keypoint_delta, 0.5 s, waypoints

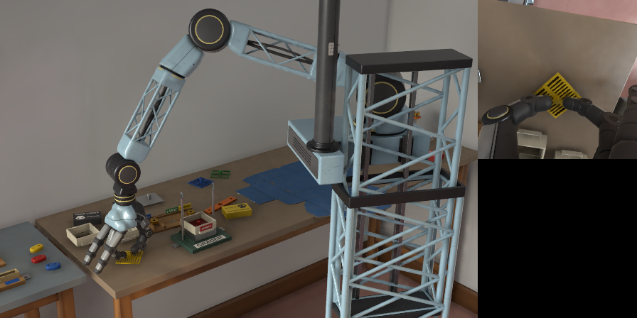R -332 1064 1852, 0 100 1, -74 0 -68, 17, tips 0 -21 158, 30 125 157, 0 19 161, -30 125 157. Base. Camera 1078, 0 38 93, 100 0 0

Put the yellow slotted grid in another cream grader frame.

R500500500487499489513499512t500504499i500500500m500493498r500500501 B500500500
